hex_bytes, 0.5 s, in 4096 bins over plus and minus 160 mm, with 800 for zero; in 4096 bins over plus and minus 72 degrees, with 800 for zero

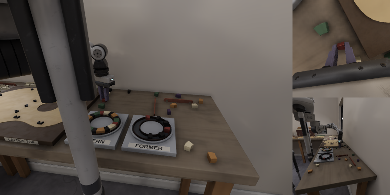R -202 337 685, 0 100 0, -89 0 46, 20. Base. Camera 1220, 1 44 90, 100 -2 0

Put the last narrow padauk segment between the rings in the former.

88357F5937FF7FB6CCFEC800800800
